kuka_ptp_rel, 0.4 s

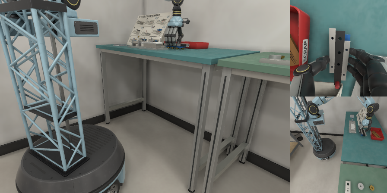R joints -11 61 -64 94 60 65 126, 697 -335 893, 0 -1 -100, -97 24 0, 51, tips 0 -38 176, 30 37 178, 0 37 178, -30 37 178. Torso joints 481. Base. Camera -510 -825 951, 80 49 -35, 53 -85 1

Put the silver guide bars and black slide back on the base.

PTP_REL {A1 -1.24, A2 -3.07, A3 -2.33, A4 -0.33, A5 -3.03, A6 2.69, A7 1.51}
GRIP(36.0)
SET_index({index_x 0.0, index_y 0.9, index_z 0.4})
SET_ring({ring_x 0.0, ring_y 0.9, ring_z 0.4})
